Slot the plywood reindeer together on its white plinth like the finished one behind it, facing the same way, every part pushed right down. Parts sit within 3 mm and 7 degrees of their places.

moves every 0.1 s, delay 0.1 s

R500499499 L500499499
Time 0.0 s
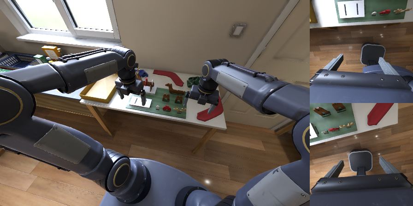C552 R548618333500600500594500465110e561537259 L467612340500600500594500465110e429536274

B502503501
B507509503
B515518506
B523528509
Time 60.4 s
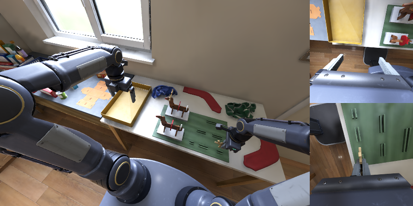C552 R589662302500600500543500590005e587543253 L454612345500600500594500465110e428536273

R462481517500519500500
R461484516500519501500
R461483516500520501500
R462483516500520500500
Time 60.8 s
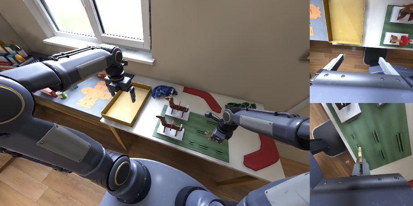C552 R573654308500600500567500575005e579539253 L454612345500600500594500465110e428536273

R461483516500520500500
R462484516500519500500
R462484516500519501500
R462483516500519501500
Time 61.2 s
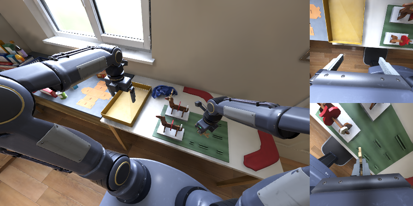C552 R556647316500600500585500552005e572538257 L454612345500600500594500465110e428536273

R462483516500519500500
R463484515501519500500
R462484516501519500500
R463484515500519501500
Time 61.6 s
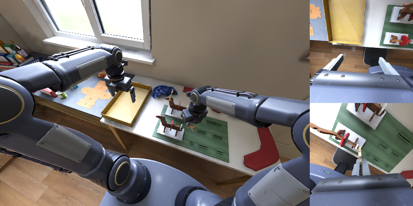C552 R540640323500600500597499526005e563538261 L454612345500600500594500465110e428536273

R462483516500520501500
R463483516500520500500
R462483516500519500500
R462483515500519500500
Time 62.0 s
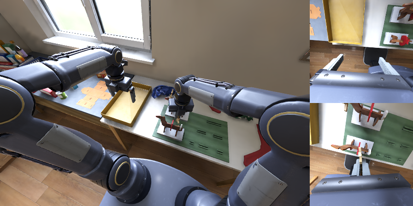C552 R523632330500600500600500497005e553539265 L454612345500600500594500465110e428536273

R464485515501519501500
R468490513501517501500
R476496510500513500500e477507508
R485504506500507500500
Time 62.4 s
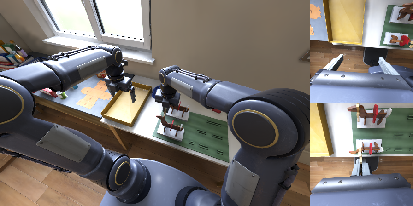C552 R509627337500600500596500471005e543541270 L454612345500600500594500465110e429536273

R494510502500503500500
R500508499
R501503498
hold
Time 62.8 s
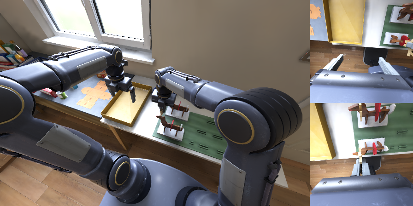C552 R506630338500600500594500466005e538543272 L454612345500600500594500465110e429536273

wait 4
R501500499
hold
hold
R501499498
hold
R501500499
R501506500501500500500
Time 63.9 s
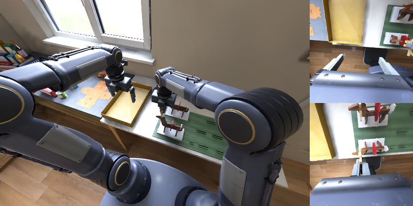C552 R506631338500600500594500467005e538543272 L454612345500600500594500465110e429536273

R500513500
R500517499
R500518499
R501516499
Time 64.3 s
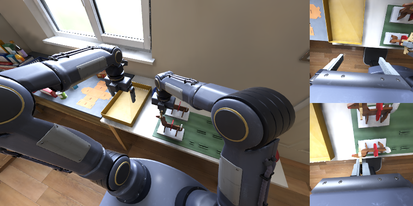C552 R506636338500600500594500467005e537544273 L454612345500600500594500465110e429536273

R501513499
R500511498
R500510498
hold
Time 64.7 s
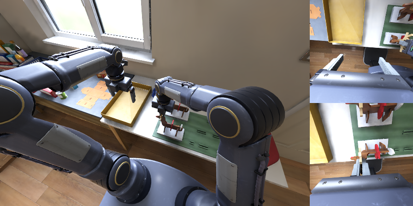C552 R506643338500600500594500467005e536546276 L454612345500600500594500465110e429536273

R501501499
hold
hold
hold
